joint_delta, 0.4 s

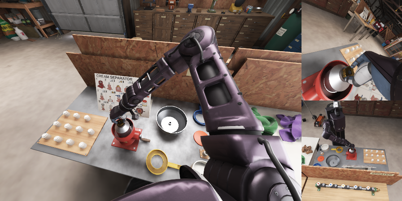R joints 110 18 -135 112 88 -11 9, 410 50 211, 0 0 -100, 15 99 0, 12, tips 11 22 104, 13 56 106, 6 38 53, -9 35 47, -18 35 43. Torso joints 696. Base. Head -18 50. Camera 123 -25 683, 61 -20 -77, -31 -95 0

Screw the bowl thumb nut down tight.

R414568624557182315877488t507533485i507466483m500500500r500500500l501499501 B500500500
